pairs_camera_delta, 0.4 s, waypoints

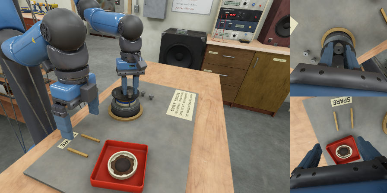R -167 64 415, -7 85 52, 33 -47 81, 94. L -58 -23 602, -7 85 52, -96 9 -28, 30. Base. Camera 1287, 7 -85 -52

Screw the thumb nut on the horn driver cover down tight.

R: position x=+0 y=+0 z=+0 rotation rx=+0.0 ry=+0.0 rz=-0.1 | L: position x=+0 y=+0 z=+0 rotation rx=+0.8 ry=-8.7 rz=-5.3 grip=-30 | base forward=+0 left=+0 turn_left=+0.0
